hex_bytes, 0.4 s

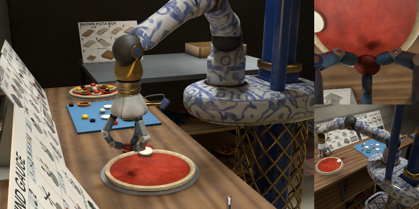R -73 382 937, -1 100 2, -34 2 -94, 33, tips 0 -24 132, 22 12 132, -21 13 131. Base. Camera 459, 0 27 96, 100 1 0

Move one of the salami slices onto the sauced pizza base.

91A99D8447F68088F4E028008107FC80380A8127EF80A818800800800
